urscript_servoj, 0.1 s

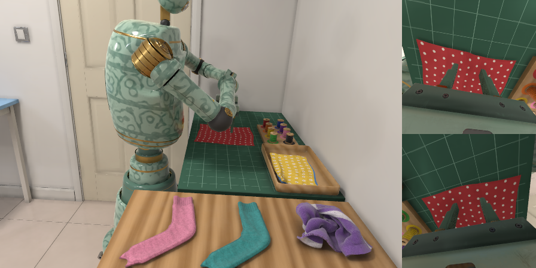R joints 55 -3 -75 97 99 -137 52, 343 80 63, 1 0 -100, -100 6 -1, 50. L joints 46 63 -60 129 96 -108 1, 352 272 61, 1 0 -100, 100 -7 1, 50. Torso joints 310. Base. Camera 270 -1186 521, -3 93 -36, 100 5 4
servoj([0.9674, -0.0466, -1.3087, 1.6924, 1.7247, -2.3948, 0.9113]) # right
rq_move(139) # right
servoj([0.8010, 1.0948, -1.0497, 2.2447, 1.6738, -1.8900, 0.0119]) # left
rq_move(139) # left
set_torso([0.310])
set_base([0.000, 0.000, 0.0000])

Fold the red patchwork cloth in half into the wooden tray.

servoj([0.9609, -0.0478, -1.3072, 1.6857, 1.7132, -2.3899, 0.9005]) # right
rq_move(116) # right
servoj([0.8026, 1.0907, -1.0509, 2.2332, 1.6821, -1.8913, 0.0053]) # left
rq_move(116) # left
set_base([0.000, 0.000, -0.0001])
